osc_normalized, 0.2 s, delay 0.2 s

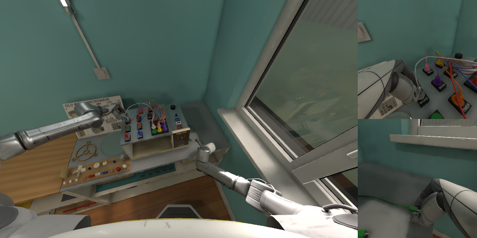R 599 -209 776, 47 17 -86, 34 -94 0, 10, tips 16 33 134, 17 70 135, 7 47 80, -11 43 71. L 666 357 1044, 3 -45 -89, -100 0 -4, 0, tips 17 -40 134, 19 -61 135, 7 -49 68, -11 -46 60. Base. Head 0 49. Camera 131 1 1637, 66 0 -75, 0 -100 0

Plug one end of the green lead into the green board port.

[0.000, 0.000, 0.000, 0.000, 0.000, 0.000, 0.87, 0.006, 0.026, 0.003, 0.001, -0.017, 0.007, 0.000, 0.000, 0.000, 0.000, 0.000, 0.000, -0.006, -0.003, -0.023, 0.000, 0.000, 0.000, 1.00, 0.000, 0.000, 0.000, 0.000, 0.000, 0.000, 0.000, 0.000, 0.000, 0.000, 0.000, 0.000, 0.000, 0.000, 0.000, 0.000, 0.000]
